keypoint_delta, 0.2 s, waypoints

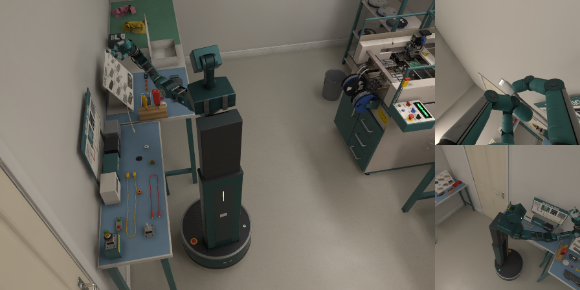R -593 1085 1628, -58 -38 -72, -24 92 -29, 27, tips 0 30 106, 15 9 136, -15 9 136. Base. Camera 2606, -1 75 66, 100 1 0

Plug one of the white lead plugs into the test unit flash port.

R500500500499504499501496501t500499501i471483470m528484471 B500500500
